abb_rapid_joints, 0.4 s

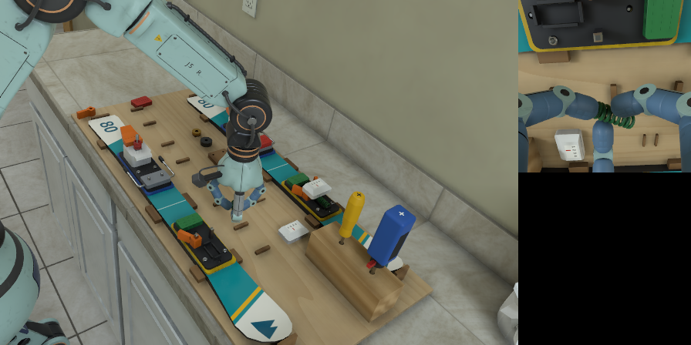R joints 27 21 101 5 51 -87, 426 -220 85, 0 0 -100, 55 84 1, 15, tips 0 -15 131, 14 7 132, -15 7 132. Torso joints 279. Base. Camera -25 -763 750, 53 58 -62, 80 -59 13
MoveAbsJ [27.3,20.9,101.3,5.0,51.0,-86.9], vmax, fine, tool0;
g_MoveTo 14.6;
Set_thumb [0.0,-14.6,131.0];
Set_index [13.9,6.5,132.0];
Set_middle [-14.5,6.8,132.4];
Set_torso [278.8];
Set_base [0.0,0.0,0.0];

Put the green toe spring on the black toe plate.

MoveAbsJ [35.5,18.1,110.0,6.3,45.7,-126.6], vmax, fine, tool0;
g_MoveTo 0.4;
Set_thumb [0.0,-14.3,131.1];
Set_index [9.4,5.7,129.3];
Set_middle [-9.9,5.7,129.6];
Set_base [0.0,-0.1,0.0];
